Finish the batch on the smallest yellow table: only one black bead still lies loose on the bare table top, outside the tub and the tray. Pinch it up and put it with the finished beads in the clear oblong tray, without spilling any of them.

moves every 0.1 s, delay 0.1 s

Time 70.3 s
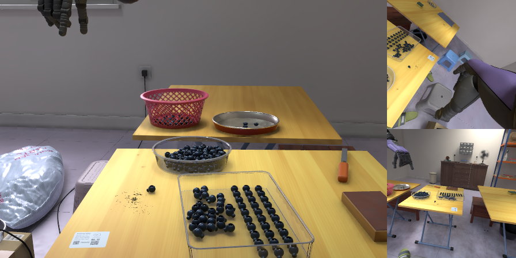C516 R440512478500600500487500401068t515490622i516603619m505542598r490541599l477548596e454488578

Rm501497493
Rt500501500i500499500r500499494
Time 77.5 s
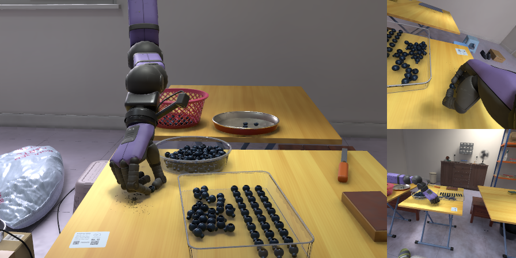C516 R480585441531594483453500412002t518531604i519560604m506537587r491531578l481532570e467537558

R500500500t500504500i501496499
Rt500500499i500499499m500499499r500500499l501500500
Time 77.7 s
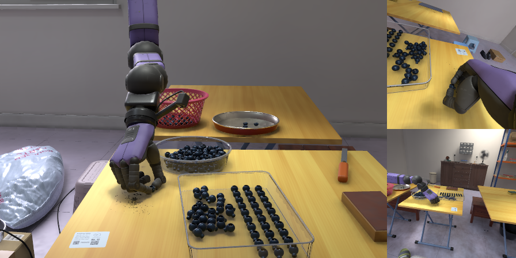C516 R480585441531594483453500412000t518533604i519558604m506537587r491531578l481532570e467537558

Rt500500499m500499497r500499497l501500498
Rm500498496r500499496l501500497
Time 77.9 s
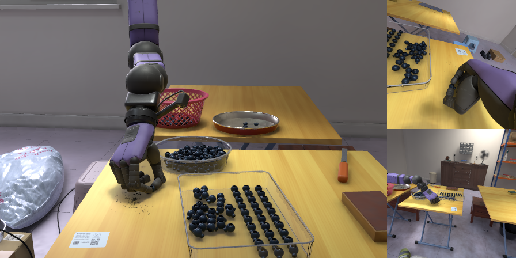C516 R480585441531594483453500412000t518533604i519558604m506536586r491531578l482532570e467537558

Rt500502500i500498500l501500497
hold
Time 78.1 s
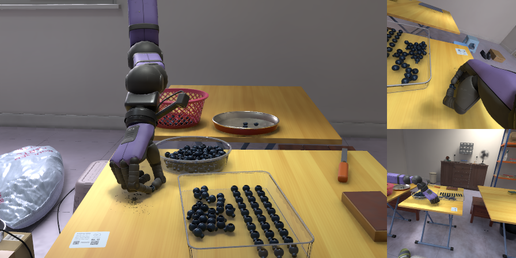C516 R480585441531594483453500412000t518532604i519558603m506535584r492530575l482532568e467537558

R501497500
R501494500i500498499m500500499r500500498
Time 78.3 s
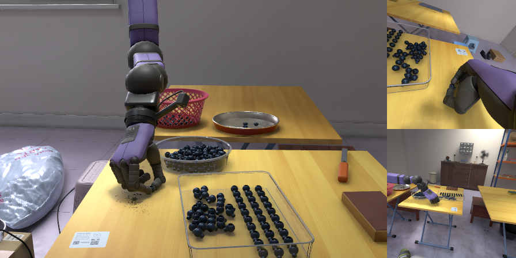C516 R480585441531594483453500412000t518533604i519558604m506535583r492530574l482532567e467537558

R503489499
R504485498500499500500
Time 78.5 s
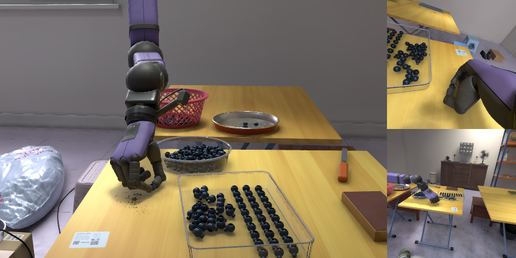C516 R481584441531594483453500412000t518534604i519558605m506535582r492530574l482532567e467537558

R508481496500497500500
R511479494500494499500
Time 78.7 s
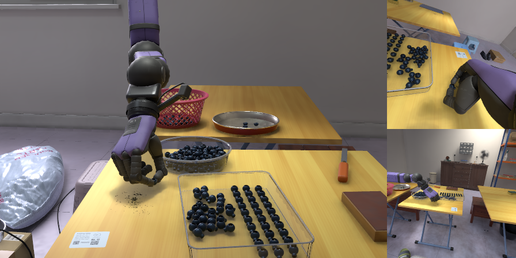C516 R482580440531594484454500411000t518534604i519558604m507535582r492530574l482532566e468537558

R518479492500489499500
R524481489500485499500
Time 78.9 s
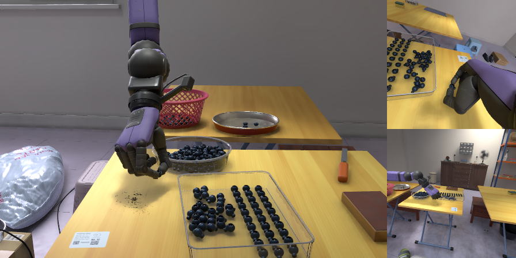C516 R485576439532593485458500409000t518534604i519558604m507535582r492530574l482532566e468536556

R531487487500483499500
R535493486500483499500
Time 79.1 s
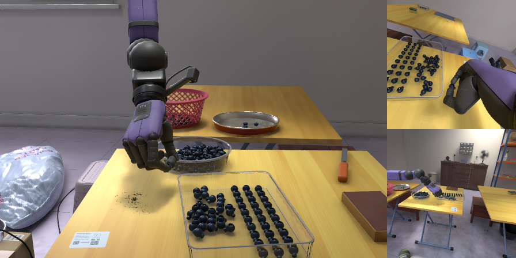C516 R490572437534593489469500405000t518534604i519558604m507535582r492530574l482532566e467535553

R536498486500483498500
R536501486500483498500
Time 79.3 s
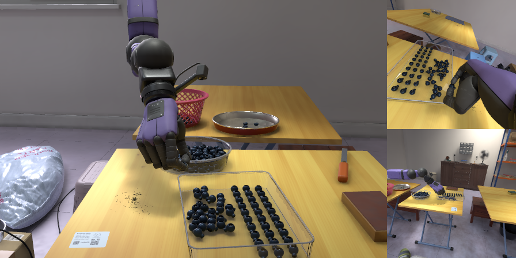C516 R498571434535593493481500402000t518534604i519558604m507535582r492530574l482532566e468532549

R532502486500484498500
R529502488500486499500
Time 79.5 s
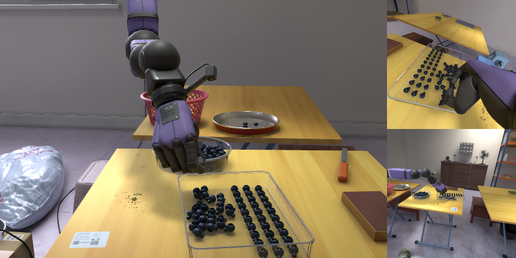C516 R505571431537593498493500400000t518534604i519558604m507535582r492530574l482532566e468529543

R523503491500489499500
R519503493500491499500
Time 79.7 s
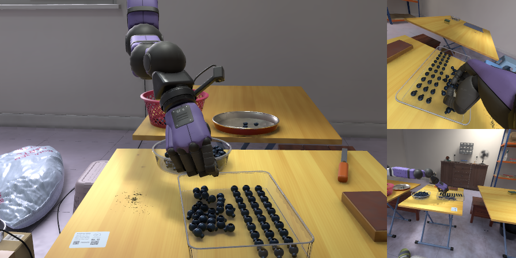C516 R510572429537593501502500400000t518534604i519558604m507535582r492530574l482532566e469524537

R514503495500493499500
R511501496500495499500
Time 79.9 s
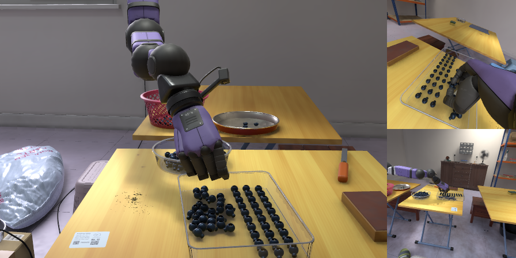C516 R514572428537593503508500400000t518534604i519558604m507535582r492530574l482532566e470521534

R506501498500497499500
hold
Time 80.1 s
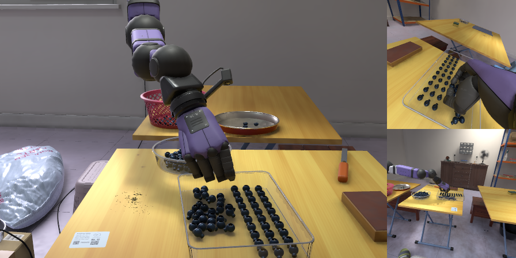C516 R516573427538592505511500401000t518534604i519558604m507535582r492530574l482532566e470519531

hold
hold
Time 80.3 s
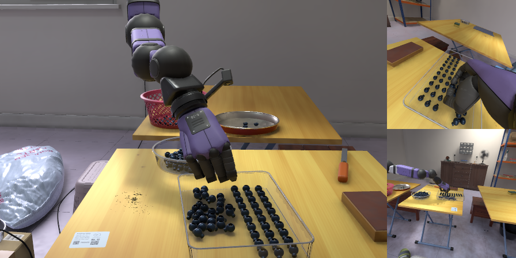C516 R516573427538592505512500401000t518534604i519558604m507535582r492530574l482532566e470518530

R500506500
R499512501
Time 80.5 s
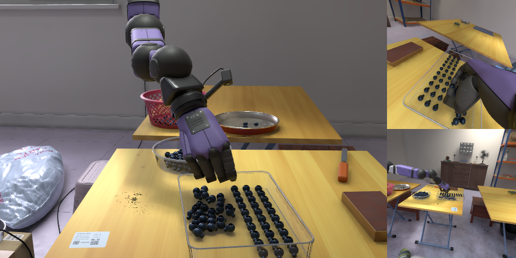C516 R516573427538592505512500401000t518534604i519558604m507535582r492530574l482532566e470518531

R500516501
R500517501
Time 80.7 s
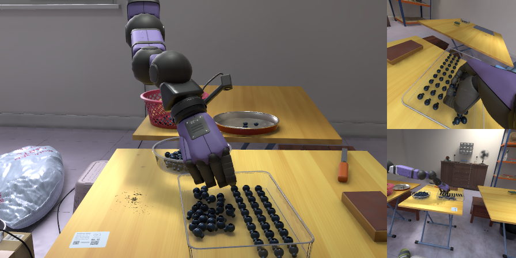C516 R516576427538592505512500401000t518534604i519558604m507535582r492530574l482532566e470518530

R500515500
R500513500
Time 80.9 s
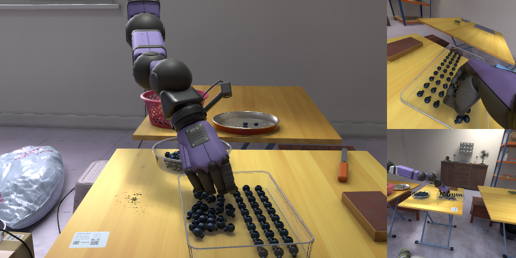C516 R516579427538592505512500401000t518534604i519558604m507535582r492530574l482532566e471518530

R500510500
R500506500
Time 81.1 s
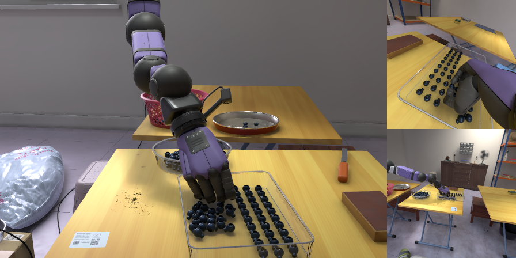C516 R516582427538592505512500401000t518534604i519558604m507535582r492530574l482532566e471517529

R500503500
hold
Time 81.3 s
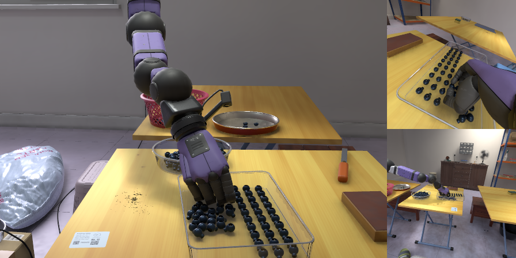C516 R516583427538592505512500401000t518534604i519558604m507535582r492530574l482532566e471517529

hold
hold
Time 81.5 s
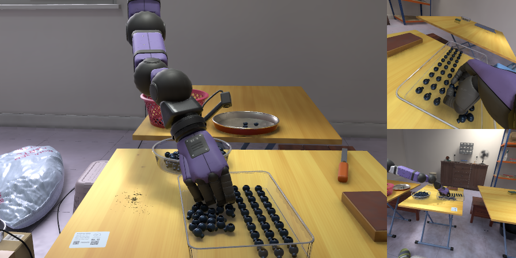C516 R516583427538592505512500401000t518534604i519558604m507535582r492530574l482532566e471517529

hold
R500501500t500500499i500499499
R500502500t500501500i500501500r500501500
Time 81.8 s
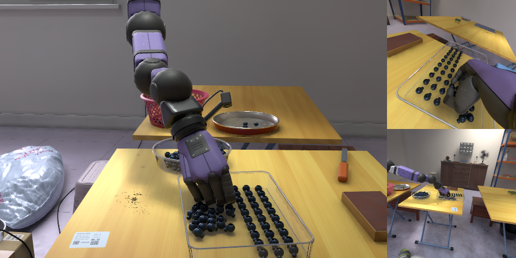C516 R516583427538592505512500401000t518534604i519558604m507535582r492530574l482532566e471517529

Rt500498500r500500501
R500500500t500497501i500503501r500499500
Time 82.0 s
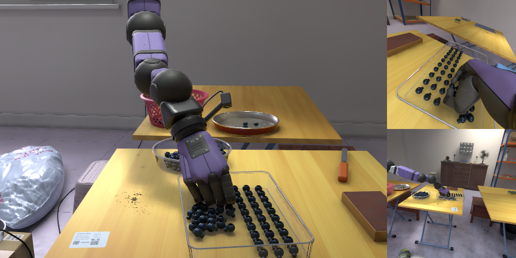C516 R516583427538592505512500401000t518534604i519559604m506535582r492531574l482532566e471517529

R500496501t500495500i499503500r500499500
R500491501t500492501i499509501m500500501r500500501l500500501
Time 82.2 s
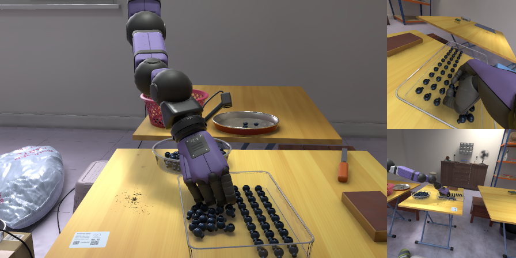C516 R516583427538592505512500401001t518531605i519561605m507535582r492530574l482532566e471517529

R500483500t499487502i498516500m500501503r500501502l500501502
R500477500t497484506i497519505r499501502
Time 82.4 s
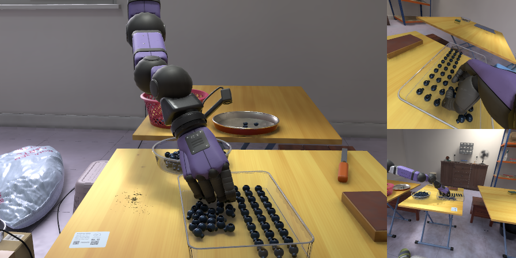C516 R516581427538592505512500401009t518526605i518566605m507535582r492530575l482531567e471517530

R499468500t498488504m500501503r499501502l500501502
R499462502m500501502
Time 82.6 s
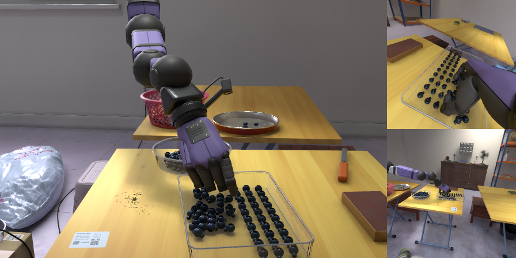C516 R516575427538592505512500401026t516516609i516578608m507535584r491531576l482532568e470518531

R496458511m500501502r500500501
R493459521l500500501
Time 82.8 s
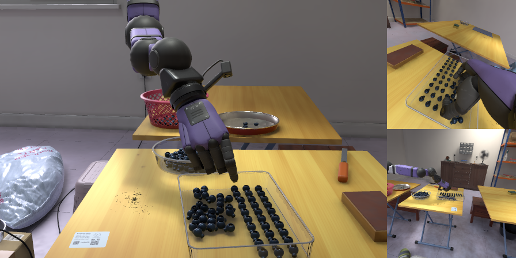C516 R516567428538592504512500401032t516512610i515582610m507536586r491531577l482532569e470519532

R489469529
R489480531
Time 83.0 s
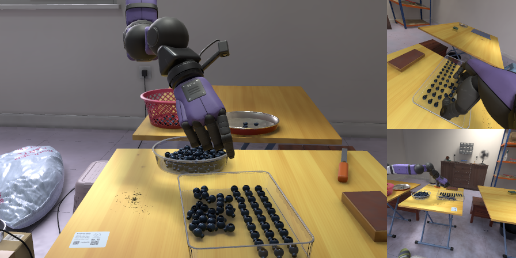C516 R514558433538592504511500401032t516512610i515582610m507536587r491531578l481532569e468522534

R491487527l501500501
R493491521
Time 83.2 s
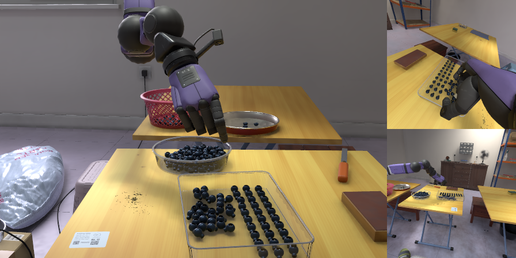C516 R512555439538592504511499401032t516512610i515582610m506536587r491531578l481532569e466525538

R496495511
Rl500500501
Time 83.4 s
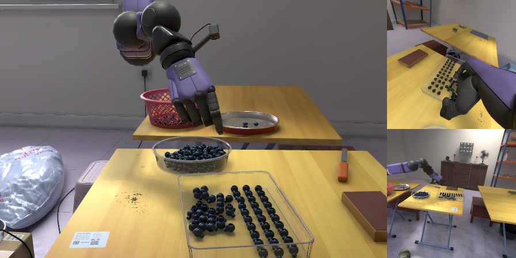C516 R511553443538592504511500401032t516512610i515582610m506536587r491531578l482532570e465527540

hold
R501500500500500500500
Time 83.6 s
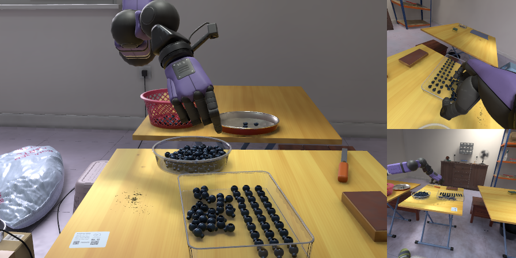C516 R510553444538592504512500401032t516512610i515582610m506536587r491531578l482532570e464527541

hold
hold
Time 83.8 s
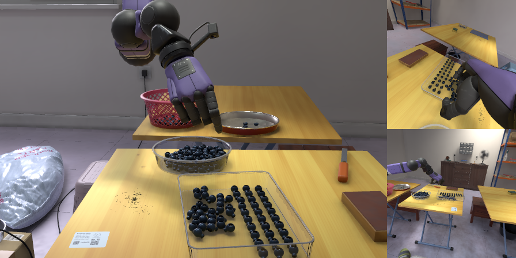C516 R510553444538592504511500401032t516512610i515582610m506536587r491531578l482532570e464527541

hold
hold
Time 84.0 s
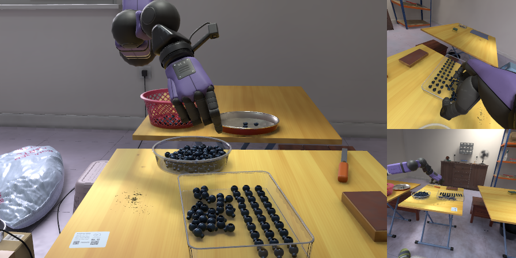C516 R510553444538592504511500401032t516512610i515582610m506536587r491531578l482532570e465527541

hold
hold
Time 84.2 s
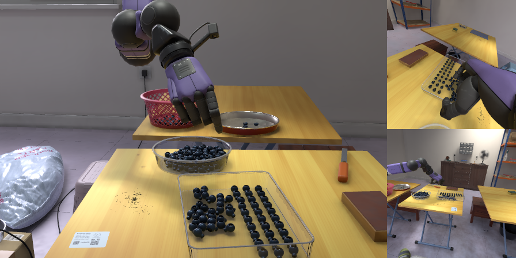C516 R511553444538592504512500401032t516512610i515582610m506536587r491531578l482532570e465527541

hold
hold
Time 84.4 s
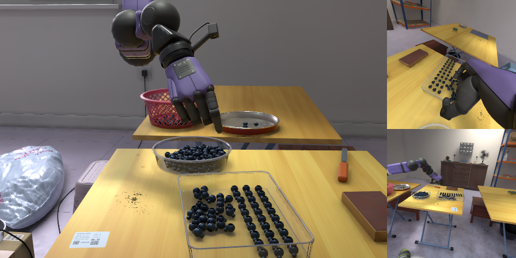C516 R511553444538592504512500401032t516512610i515582610m506536587r491531578l482532570e465527541

hold
hold
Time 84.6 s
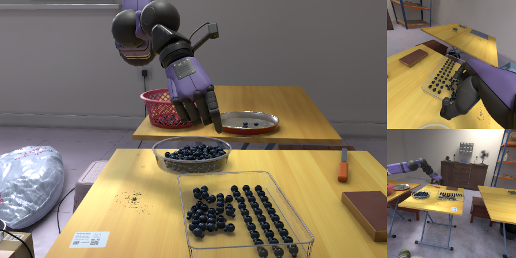C516 R511553444538592504512500401032t516512610i515582610m506536587r491531578l482532570e465527541

done
